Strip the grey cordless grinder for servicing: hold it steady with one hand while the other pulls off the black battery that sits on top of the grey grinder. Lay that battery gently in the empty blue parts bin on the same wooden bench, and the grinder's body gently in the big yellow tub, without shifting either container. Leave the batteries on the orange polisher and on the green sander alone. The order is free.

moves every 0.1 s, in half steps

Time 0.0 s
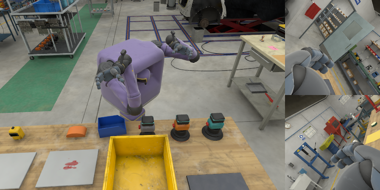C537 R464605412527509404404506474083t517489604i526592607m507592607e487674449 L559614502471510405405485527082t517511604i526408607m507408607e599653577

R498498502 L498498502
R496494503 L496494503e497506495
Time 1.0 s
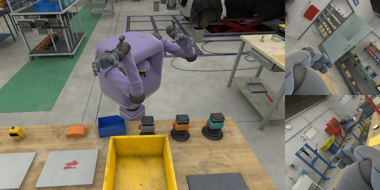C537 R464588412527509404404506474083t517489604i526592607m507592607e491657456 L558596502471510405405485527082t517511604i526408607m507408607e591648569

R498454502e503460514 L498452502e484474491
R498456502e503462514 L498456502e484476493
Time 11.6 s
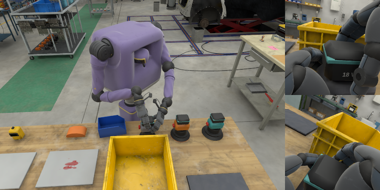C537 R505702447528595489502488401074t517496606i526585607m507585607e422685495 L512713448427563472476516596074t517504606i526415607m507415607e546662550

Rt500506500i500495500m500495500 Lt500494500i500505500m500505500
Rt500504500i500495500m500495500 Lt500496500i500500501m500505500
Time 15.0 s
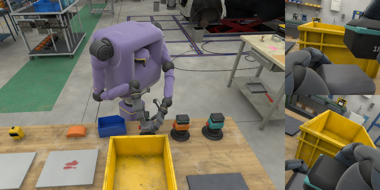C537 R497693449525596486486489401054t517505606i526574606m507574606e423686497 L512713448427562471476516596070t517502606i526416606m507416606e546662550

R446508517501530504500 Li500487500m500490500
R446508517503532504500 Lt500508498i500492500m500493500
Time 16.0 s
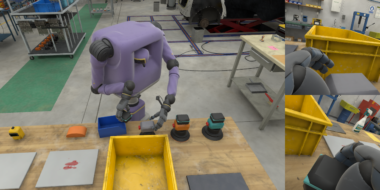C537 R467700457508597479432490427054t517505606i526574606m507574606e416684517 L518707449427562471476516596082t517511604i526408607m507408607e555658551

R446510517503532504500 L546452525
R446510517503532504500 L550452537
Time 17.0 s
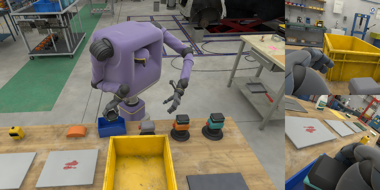C537 R447705462495598481409488461054t517505606i526574606m507574606e414681528 L540690469428562471476516596082t517511604i526408607m507408607e584643571

hold
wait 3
L496498501
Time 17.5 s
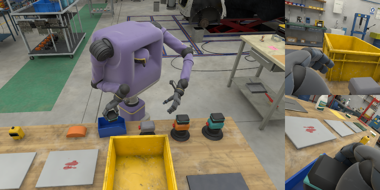C537 R447705462495598481409488461054t517505606i526574606m507574606e414681529 L540690469427562471476516596082t517511604i526408607m507408607e583643571

hold
hold
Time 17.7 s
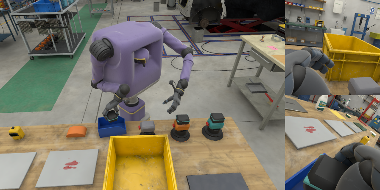C537 R447705462495598481409488461054t517505606i526574606m507574606e414681529 L539690468427562471476516596082t517511604i526408607m507408607e583643570

hold
R496500501500502498500
R494510499
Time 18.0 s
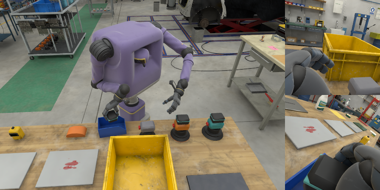C537 R446705462496598481409488461054t517505606i526574606m507574606e414681529 L539690468427562471476516596082t517511604i526408607m507408607e583643570

R494524499498502500500
R496536499498502500500
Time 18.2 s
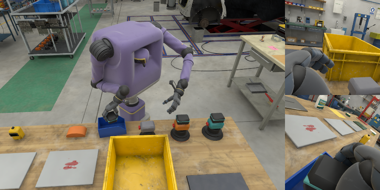C537 R446708462495598481408488462054t517505606i526574606m507574606e413681529 L539690468427562471476516596082t517511604i526408607m507408607e583643570

R496548499e493498495
R496558501500502500500e491500494
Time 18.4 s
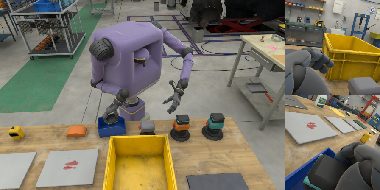C537 R445714461495598480408488463054t517505606i526574606m507574606e413680529 L539690468427562471476516596082t517511604i526408607m507408607e583643570

R498558502e495500495
R500550502e494500489
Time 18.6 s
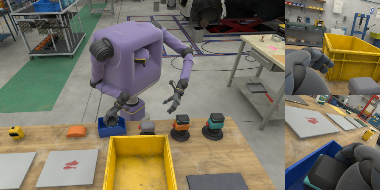C537 R445721461495598481408488463054t517505606i526574606m507574606e412680529 L539690468427562471476516596082t517511604i526408607m507408607e583643570

R500540502e496502489
R498530502e501502494
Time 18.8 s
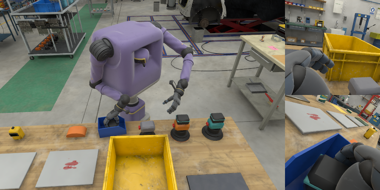C537 R445726461495598481408488463054t517505606i526574606m507574606e411680528 L539690468427562471476516596082t517511604i526408607m507408607e583643571

R498520502
R498512502
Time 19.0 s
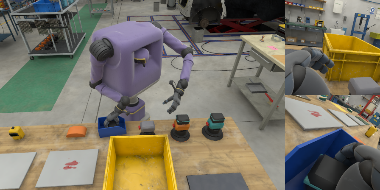C537 R445729461495598481408488463054t517505606i526574606m507574606e412680527 L539690468427562471476516596082t517511604i526408607m507408607e583643571

R500506502
R500502502
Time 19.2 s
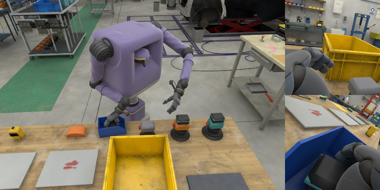C537 R445730461495598480408488463054t517505606i526574606m507574606e412681527 L539690468427562471476516596082t517511604i526408607m507408607e583643571

hold
hold
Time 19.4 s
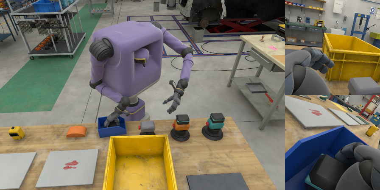C537 R445730461495598480408488463054t517505606i526574606m507574606e412681527 L539690468427562471476516596082t517511604i526408607m507408607e583643571

hold
R498500500t500522498i500485498m500492499
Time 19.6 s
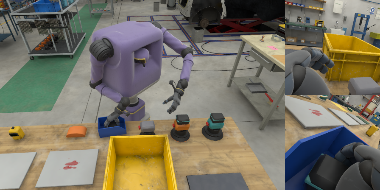C537 R445730461495598480408488463054t517505606i526574606m507574606e412681527 L539690468427562471476516596082t517511604i526408607m507408607e583643571

Rt499500500i500499500m500499500
Rt500498500i500502500m500502500
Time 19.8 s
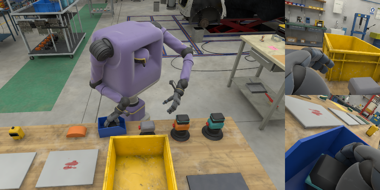C537 R445730461495598480408488463056t517504606i526575607m507575607e412681527 L539690468427562471476516596082t517511604i526408607m507408607e583643571

Rt500496500i500504500m500504500
R500498502t500490499i500510500m500510500
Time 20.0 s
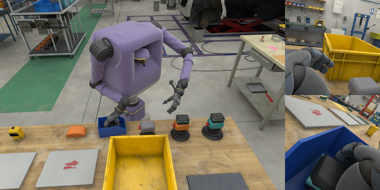C537 R445730461495598480408488463060t517502606i526577607m507577607e412681527 L539690468427562471476516596082t517511604i526408607m507408607e583643571

Rt500482496i500516500m500517499
Rt500485497i500513500m500514500
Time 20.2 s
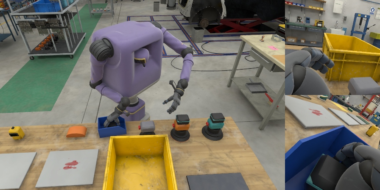C537 R445730461495598481408488463075t517494605i526584607m507584607e412681527 L539690468427562471476516596082t517511604i526408607m507408607e583643571

Rt500494499m500508500
hold
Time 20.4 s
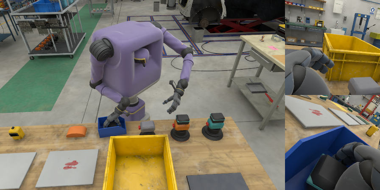C537 R445730461495598480408488463083t517486603i526592607m507592607e412681527 L539690468427562471476516596082t517511604i526408607m507408607e583643571

Rt500503501
hold
hold
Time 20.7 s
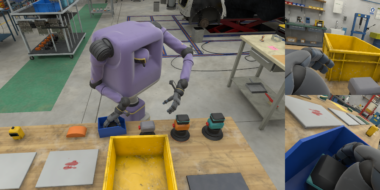C537 R445730461495598480408488463083t517489604i526592607m507592607e412681527 L539690468427562471476516596082t517511604i526408607m507408607e583643571

R498490502
R498480502
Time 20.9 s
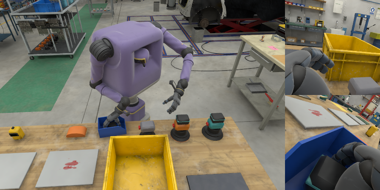C537 R445729461495598481408488463083t517489604i526592607m507592607e412681527 L539690468427562471476516596082t517511604i526408607m507408607e583643571

R498464502
R498448500
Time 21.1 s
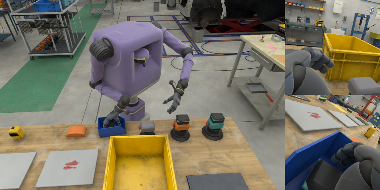C537 R445725461495598480408488463083t517489604i526592607m507592607e412680528 L539690468427562471476516596082t517511604i526408607m507408607e583643571

R498432500
R502424502500498500500
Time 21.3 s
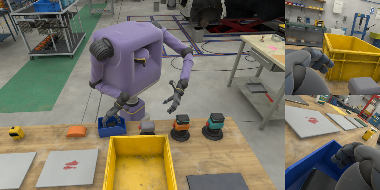C537 R445717461495598481408488463083t517489604i526592607m507592607e411680528 L539690468427562471476516596082t517511604i526408607m507408607e583643571

R512428500498492500500
R522438496498484500500e501508473
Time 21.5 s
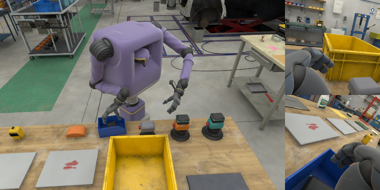C537 R447710461496598480410488459083t517489604i526592607m507592607e411681527 L539690468427562471476516596082t517511604i526408607m507408607e583643571

R535458493500476502500e501510465
R545472491498470502500
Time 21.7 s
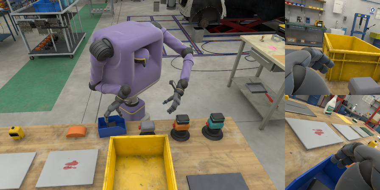C537 R452706460497598479414487450083t517489604i526592607m507592607e411682523 L539690468427562471476516596082t517511604i526408607m507408607e583643570

R551480490498468502500
R553484489500466502500
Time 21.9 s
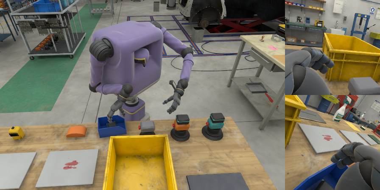C537 R458704459499598479421486440083t517489604i526592607m507592607e412683520 L539690468427562471476516596082t517511604i526408607m507408607e583643571

R553486489500466502500
R553486489498464502500
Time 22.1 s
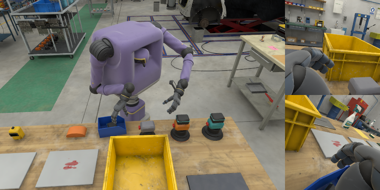C537 R464703457501598479430485430083t517489604i526592607m507592607e414683516 L539690468427562471476516596082t517511604i526408607m507408607e583643571

R553486489498464502500
R553486489498466500500
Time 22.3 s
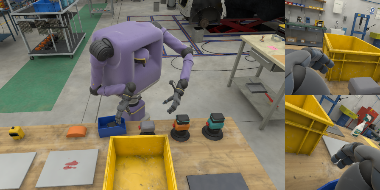C537 R470702456502598479440484421083t517489604i526592607m507592607e415684512 L539690468427562471476516596082t517511604i526408607m507408607e583643571

R553486489500466500500
R553486489500464502500
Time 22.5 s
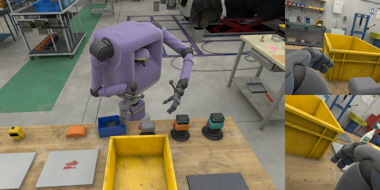C537 R476700454505598480451484414083t517489604i526592607m507592607e416685509 L539690468427562471476516596082t517511604i526408607m507408607e583643571

R553486489498464502500
R553484489498466500500
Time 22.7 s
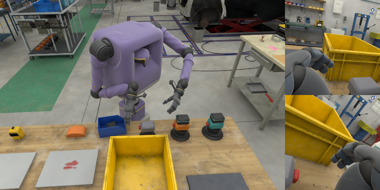C537 R482699453506598480463483409083t517489604i526592607m507592607e418685505 L539690468427562471476516596082t517511604i526408607m507408607e583643571

R553484489500466502500
R552486487500466502500e525504483
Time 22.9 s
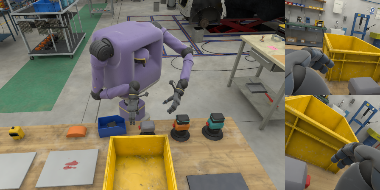C537 R488698451508598481475483405083t517489604i526592607m507592607e420685501 L539690468427562471476516596082t517511604i526408607m507408607e583643571

R553486489498464500500e524504487
R551484492498466500500e521500475
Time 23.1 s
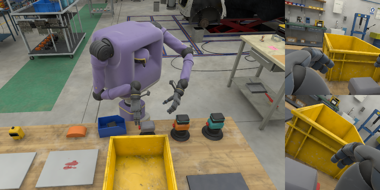C537 R494696450510598481489483402083t517489604i526592607m507592607e423686500 L539690468427562471476516596082t517511604i526408607m507408607e583643570

R547484490498470502500
R539488490500474502500
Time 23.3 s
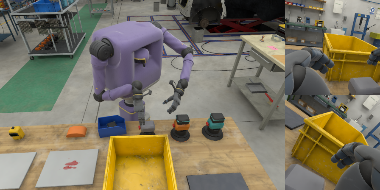C537 R499695448510598482499482402083t517489604i526592607m507592607e425686496 L539690468427562471476516596082t517511604i526408607m507408607e583643571

R527492494500480500500e513500485
R516494497500488500500e510502500
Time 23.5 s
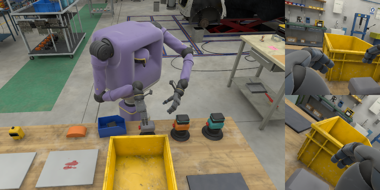C537 R501695448511598483506483402083t517489604i526592607m507592607e426685494 L539690468427562471476516596082t517511604i526408607m507408607e583643571

R508496500500494500500e509502504
R502496502
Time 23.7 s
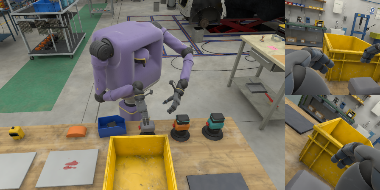C537 R502694448512598484507483402083t517489604i526592607m507592607e427686495 L539690468427562471476516596082t517511604i526408607m507408607e583643571

hold
hold
R498506502
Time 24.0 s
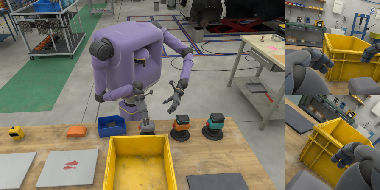C537 R502694447512598484507483402083t517489604i526592607m507592607e427686495 L539690468427562471476516596082t517511604i526408607m507408607e583643571

R500516502500498498500
R504530501
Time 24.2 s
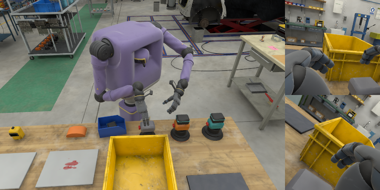C537 R502696448512598484508483402083t517489604i526592607m507592607e426686495 L539690468427562471476516596082t517511604i526408607m507408607e583643571

R506540501500498500500
R506546501500498500500
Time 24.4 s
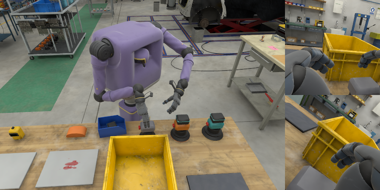C537 R503700447512598484508483402083t517489604i526592607m507592607e425686496 L539690468427562471476516596082t517511604i526408607m507408607e583643571

R506544501500498500500
R506536501500498500500
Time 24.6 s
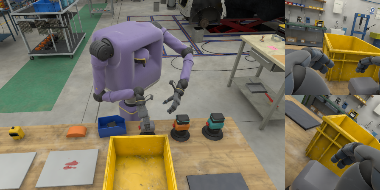C537 R504706447512598484509483402083t517489604i526592607m507592607e424686496 L539690468427562471476516596082t517511604i526408607m507408607e583643571

R506526501
R502518502
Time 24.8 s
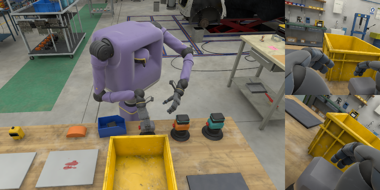C537 R505709447512598484510483402083t517489604i526592607m507592607e424686496 L539690468427562471476516596082t517511604i526408607m507408607e583643571

R500510502
R500504502
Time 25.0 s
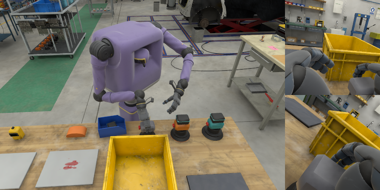C537 R505711447513598484510483402083t517489604i526592607m507592607e424686497 L539690468427562471476516596082t517511604i526408607m507408607e583643571

hold
hold
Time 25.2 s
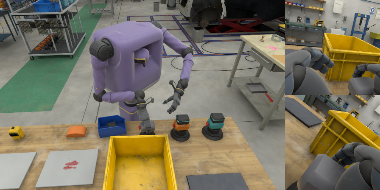C537 R505711447513598484510483402083t517489604i526592607m507592607e424686497 L539690468427562471476516596082t517511604i526408607m507408607e583643571

hold
Rt500510502i500495500m500495500
hold
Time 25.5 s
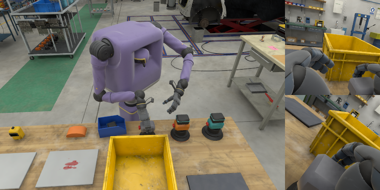C537 R505711447513598484510483402082t517493605i526590607m507590607e424686497 L539690468427562471476516596082t517511604i526408607m507408607e583643571

Rt500509501
Rt500506500i500495500m500495500
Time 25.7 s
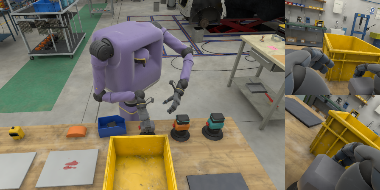C537 R505711447513598484510483402074t517498606i526587607m507587607e424686497 L539690468427562471476516596082t517511604i526408607m507408607e583643571

Rt500504500i500495500m500495500
Rt500505500i500495500m500495500
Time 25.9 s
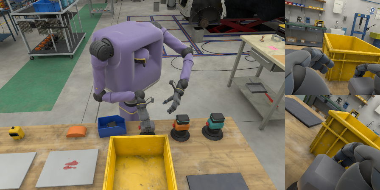C537 R505711447513598484510483402069t517500606i526584607m507584607e424686497 L539690468427562471476516596082t517511604i526408607m507408607e583643571

Rt500501500i500495500m500495500
Ri500495500m500495500
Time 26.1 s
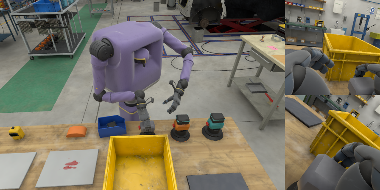C537 R505711447513598484510483402066t517501605i526582607m507582607e424686497 L539690468427562471476516596082t517511604i526408607m507408607e583643571

Ri500495500m500495500
Rt500510500m500498500
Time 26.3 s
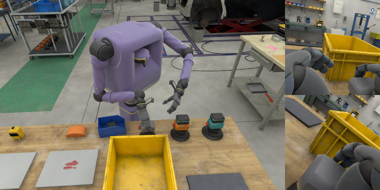C537 R505711447513598484510483402065t517500605i526580607m507580607e425686497 L539690468427562471476516596082t517511604i526408607m507408607e583643571

Rt501526499i500486499m500494500
Rt502541494i500476497m500488500
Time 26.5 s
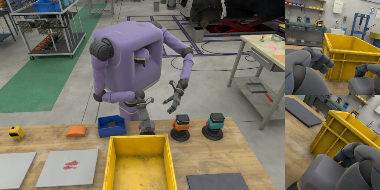C537 R505711447513598484510483402062t517502606i526580607m507580607e424686497 L539690468427562471476516596082t517511604i526408607m507408607e583643571

R498494502t503543491i500472495m500485499
R498490500t503543490i500471494m500484498
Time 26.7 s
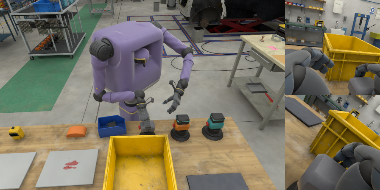C537 R505711447512598485510484402061t517504606i526580607m507580607e425686497 L539690468427562471476516596082t517511604i526408607m507408607e583643571

R498478500
R498458500498502498500
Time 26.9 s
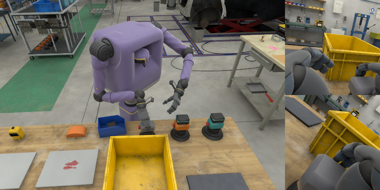C537 R505709447512598485510484402061t517504606i526579606m507579606e425686496 L539690468427562471476516596082t517511604i526408607m507408607e583643571

R500436500498506498500m500484499
R500412502498510498500
